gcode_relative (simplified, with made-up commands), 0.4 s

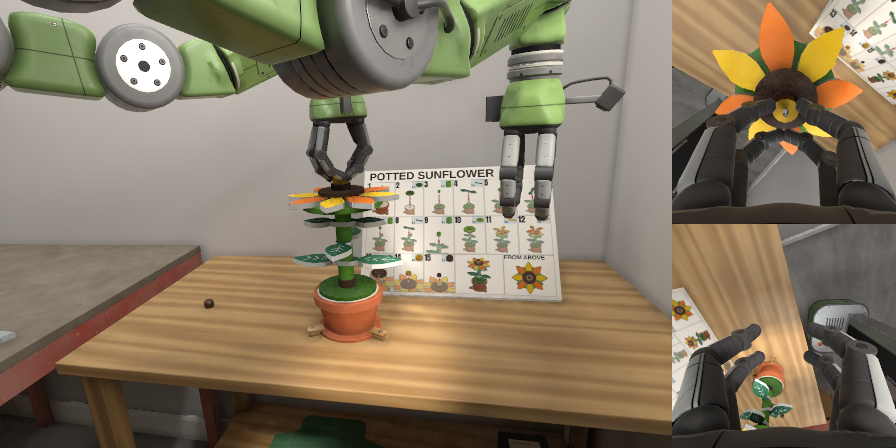R 457 -336 278, 0 0 -100, -100 1 0, 49, tips 18 -33 147, 18 32 147, -18 32 146, -18 -32 147. L 517 -37 302, 0 0 -100, 73 -68 0, 20, tips 20 19 146, 18 -17 146, -18 -5 141, -18 5 141. Base. Camera -102 -366 402, 84 47 -26, 47 -88 -7

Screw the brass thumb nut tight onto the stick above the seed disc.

T1 G91 G1 X0.4 Y0.4 Z0.0
T2 G91 G1 X-2.4 Y3.8 Z-0.1 A0.1 B-0.2 C-15.0 S1.1
